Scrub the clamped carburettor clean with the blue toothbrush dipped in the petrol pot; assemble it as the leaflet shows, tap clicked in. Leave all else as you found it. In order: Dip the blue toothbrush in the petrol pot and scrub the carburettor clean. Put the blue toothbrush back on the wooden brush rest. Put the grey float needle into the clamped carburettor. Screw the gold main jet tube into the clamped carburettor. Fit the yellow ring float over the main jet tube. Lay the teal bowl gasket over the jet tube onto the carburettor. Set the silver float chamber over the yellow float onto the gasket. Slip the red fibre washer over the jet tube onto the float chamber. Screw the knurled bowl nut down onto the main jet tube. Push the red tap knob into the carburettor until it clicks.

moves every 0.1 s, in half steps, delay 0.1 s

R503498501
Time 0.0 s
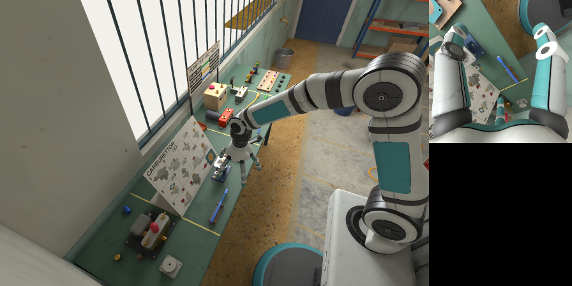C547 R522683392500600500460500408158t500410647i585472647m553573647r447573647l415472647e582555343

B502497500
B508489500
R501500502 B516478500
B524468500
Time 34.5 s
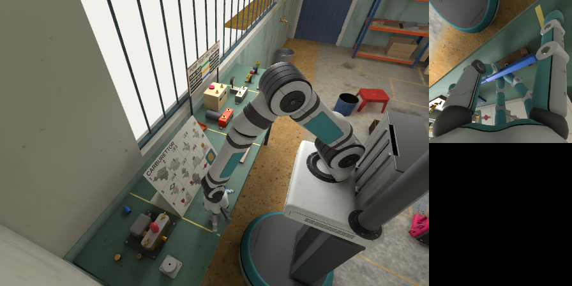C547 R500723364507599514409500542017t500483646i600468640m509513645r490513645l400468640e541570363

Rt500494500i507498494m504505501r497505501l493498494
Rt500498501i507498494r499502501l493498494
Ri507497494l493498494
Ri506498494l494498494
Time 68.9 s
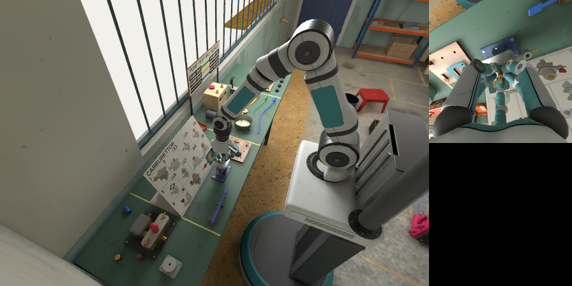C547 R506702418500600500400500500017t500484646i515495646m510513646r490513647l485495646e561557393

R502498499500396500500
R503498501500396500500
R503498501500396500500
R503498501500394500500
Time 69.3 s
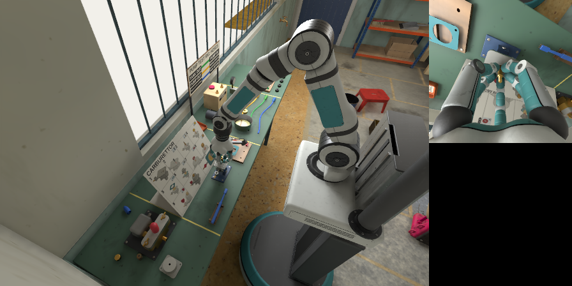C547 R506702417500600500430500429017t500484646i515495646m510513646r490513647l485495646e561557393

R503498501500394500500
R503498501500396500500
R501498502500396500500
R501500502498396501500
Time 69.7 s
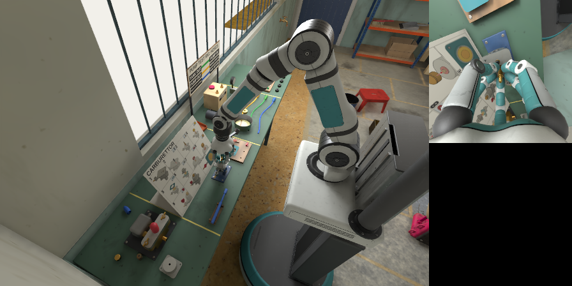C547 R506702417500600500502500400017t500484646i515495646m510513646r490513647l485495646e561557393

R503500501498396501500
R503498501500394500500
R503498501501402502500
R503498501501440502500
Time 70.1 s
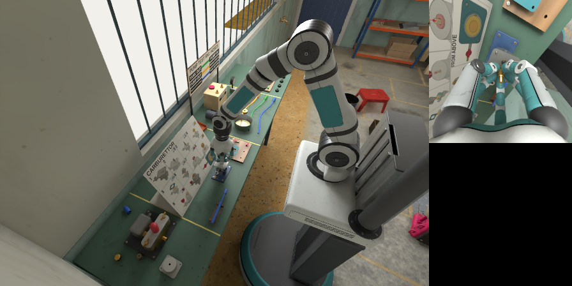C547 R506702417500600499572499431017t500484646i515495646m510513646r490513647l485495646e560557393

R503498501500480500500
R503498501
R503498501500500500500
Rt500501500m499499500r501498500l501500500
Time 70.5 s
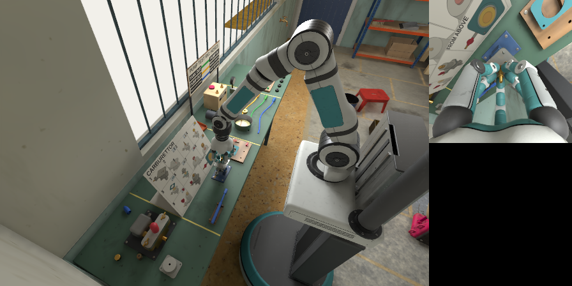C547 R506702417500600500583500445017t500484646i515495646m510513646r490513647l485495646e561557393

Rt500505500i496501500m497496500r503496500l504501500
Rr503496500
R503500501500502500500t500505500i496501500m497496500r503496500l505502500
Rt500505500i496501500m497496500r504495500l505502500
Rt500501500i495502500m496495500l505502500
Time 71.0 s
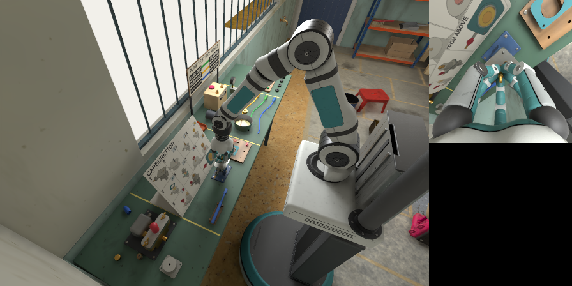C547 R506702417500600500583500444008t500488647i512496647m507510647r493510647l488496647e560557393

R503498501498508501500t500500499i499500500m499499499r501499499l507502500
R503500501498546501500t500505497i495502497m496495496r505494495l506502496
R501502502500584500500t500511494i488504492m492489491r508488491l512504491
R503500501502602499500t500515492i482507487m487484487r512483487l518505486
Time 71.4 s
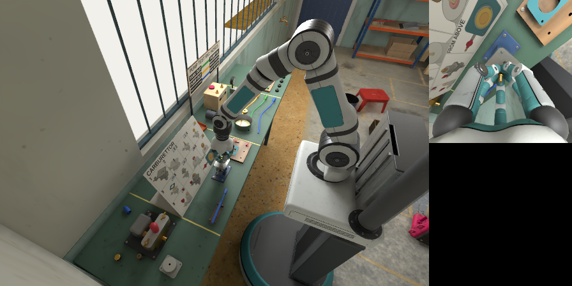C547 R506702417500600499567499426006t500489647i511496647m507509647r494509647l490497648e560557393

R503498501500604500500i482507487m487483486r512482486l519505486
R503498501500604500500m487484487l518505488
R503498501500604500500r512483487
R503498501500604500500i483506488
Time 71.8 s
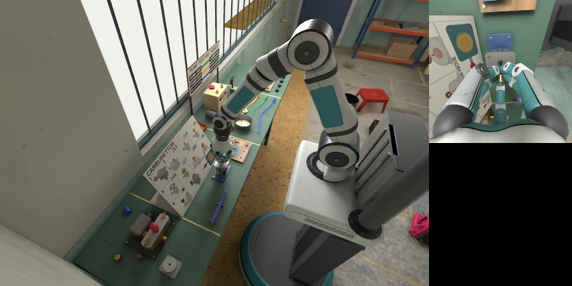C547 R506702418500600499495499400004t500490647i510497646m507508647r494508647l491497647e561557393

R503498501500606500500
R502498499500606500500
R502498499500604500500
R503498501500604500500
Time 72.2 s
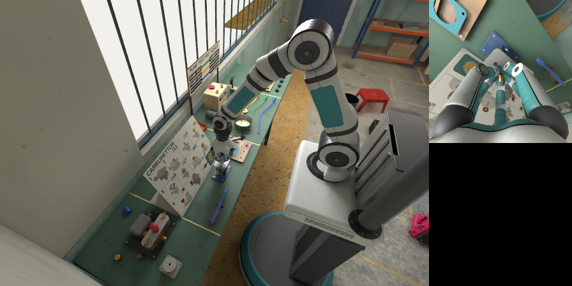C547 R506702418499600500425500434004t500490647i510496646m507508647r494508647l491497647e561557393

R502498499500604500500
R502498499500604500500
R503498501500606500500
R502498499500606500500
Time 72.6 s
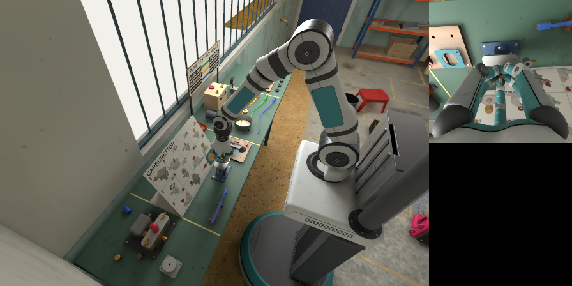C547 R506702418500600500400500506004t500490647i510496646m507508647r494508647l491497647e561557393

R502498499500604500500
R501498502500604500500
R500498500500604500500
R500498500498604501500i483507488m487485487l517506489
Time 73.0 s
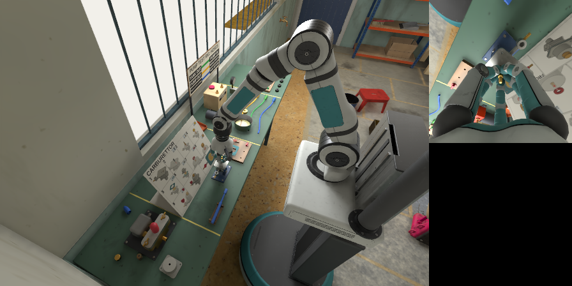C547 R506702417500600501435500576004t500490647i510496646m507508647r494508647l491497647e560557393

R501498502498606501500
R501498502500606500500
R500498500500604500500
R502498499501604502500
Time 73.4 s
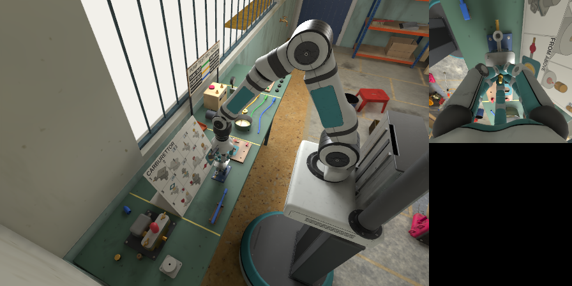C547 R506702417501600500508500600004t500490647i510497646m506508647r494508647l490497647e560557393

R503498501501606502500
R501498502500606500500
R501498502500604500500
R503498501500604500500
